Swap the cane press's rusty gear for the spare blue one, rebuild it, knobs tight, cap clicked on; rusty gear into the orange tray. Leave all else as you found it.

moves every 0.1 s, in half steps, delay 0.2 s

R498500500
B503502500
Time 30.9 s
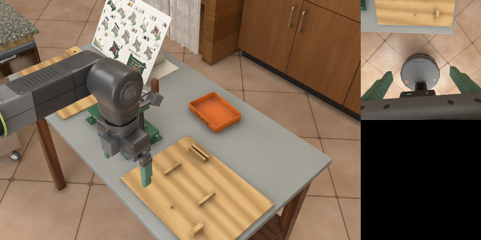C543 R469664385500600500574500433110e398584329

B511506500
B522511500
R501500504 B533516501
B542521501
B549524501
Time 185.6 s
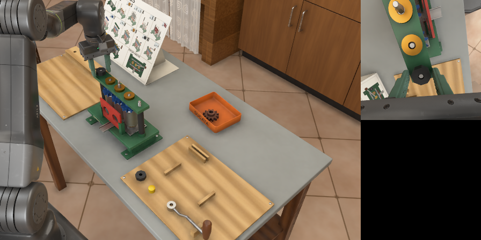C543 R429703527500600500427500432044e407605446

R500498498500382500500
R501498496500384500500
R501498496500384500500
R500498498500384500500
R500498498500384500500
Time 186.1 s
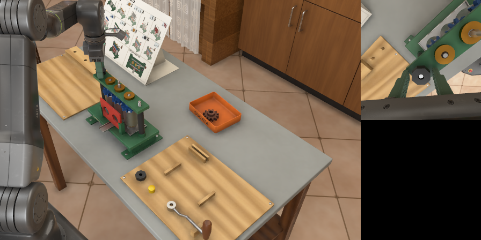C543 R429703527500600500519500402044e407605446

R500498498500382500500
R500498498500382500500
R500498498500384500500
R499498496500384500500
R499498496500384500500
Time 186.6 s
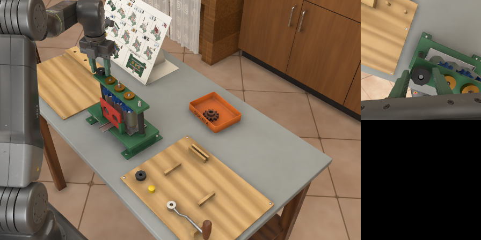C543 R429703527500600500597500475044e407605446

R500498498500384500500
R500498498500382500500
R501498496500382500500
R501498496500384500500
R500498498500384500500
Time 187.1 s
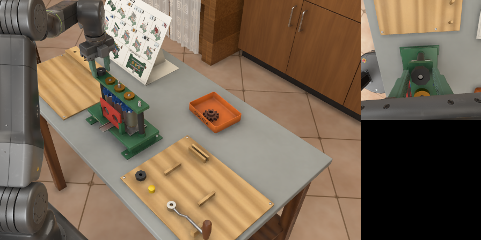C543 R429703527500600500564500577044e407606446

R500498498500384500500
R499498496500384500500
R499498496500382500500
R500498498502390500460
R500498498502434500460
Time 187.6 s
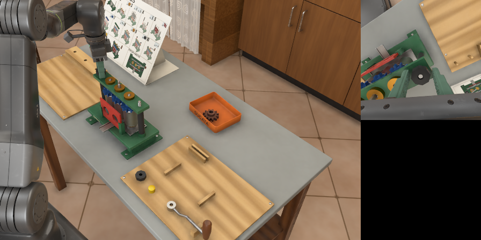C543 R429703527500600499459501591044e407606446

R501498496500478500460
hold
R500498498500500500462
hold
hold
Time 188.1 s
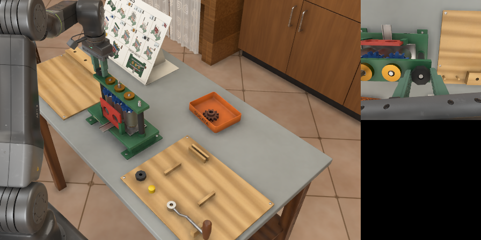C543 R429703527500600500426500567034e407605446

hold
R500498498500550500500
R500498498500600500500
R500498498500616500500
R500498498500618500500
R500498498500618500500
R500498498500616500500
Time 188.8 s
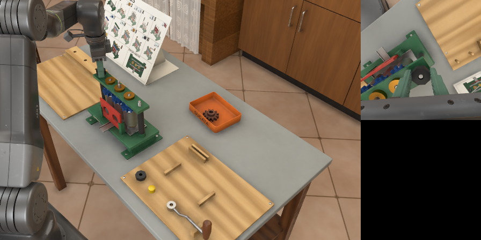C543 R429703527500600500488500599034e407606446

R500498498500616500500
R500498498500618500500
R500498498500618500500
R500498498500616500500
R500498498500616500500
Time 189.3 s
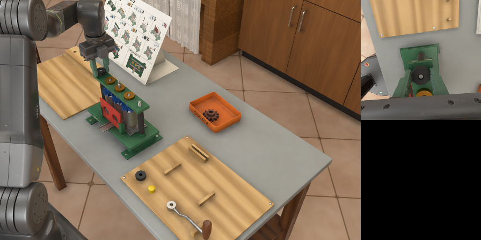C543 R429703527500600500584500554034e407605446

R500498498500618500500
R500498498500618500500
R500498498500616500500
R500498498500616500500
R500498498500616500500
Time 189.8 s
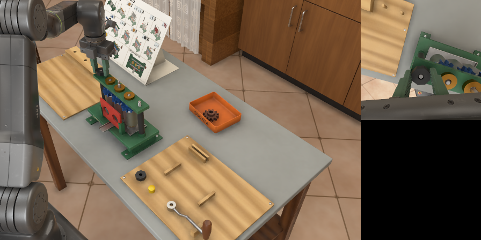C543 R429703527500600500585500447034e407605446

R500498498500616500500
R500498498500618500500
R500498498500618500500
R500498498500616500500
R500498498500616500500
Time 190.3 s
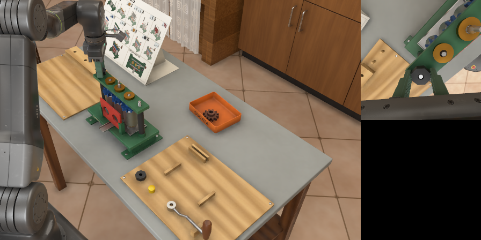C543 R429703527500600500490500401034e407605446

R500498498500618500500
R500498498500618500500
R500498498500608500510
R500498498500566500500
R500498498500524500500
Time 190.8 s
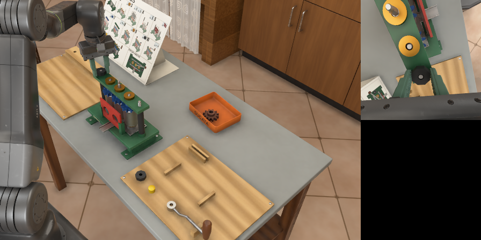C543 R429703527500600500406500465034e407605446

hold
R500498498500490500500
R501498496500448500500
R499498496500406500500
R498498498500388500500
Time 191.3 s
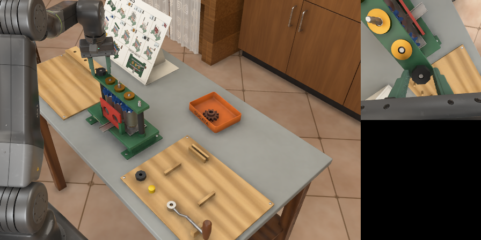C543 R429703527500600500403500476044e407606446

R500498498500384500500
R501498496500384500500
R501498496500384500500
R500498498500382500500
R500498498500382500500
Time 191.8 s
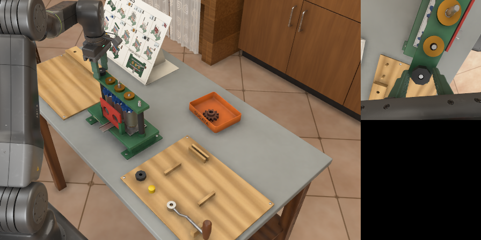C543 R429703527500600500474500403044e407605446

R500498498500384500500
R500498498500384500500
R500498498500384500500
R501498496500384500500
R501498496500382500500
